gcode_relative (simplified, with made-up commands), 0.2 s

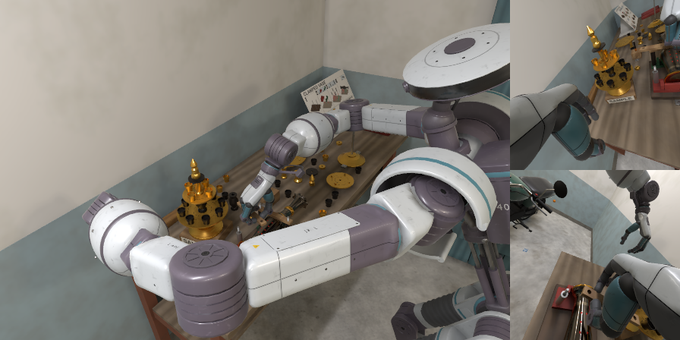R 558 198 171, 1 3 -100, 30 95 3, 6, tips 24 39 133, 27 74 135, 9 55 79. L 744 500 203, 0 0 -100, -64 76 0, 43, tips 21 -26 153, 30 -89 155, 5 -90 155. Base. Camera -60 870 983, 56 -62 -56, -77 -63 -7

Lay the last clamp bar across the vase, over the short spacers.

T1 G91 G1 X-19.1 Y15.7 Z-4.2 A0.3 B0.1 C8.1 S0.0
T2 G91 G1 X0.0 Y0.0 Z0.0 A0.0 B0.0 C0.0 S43.4
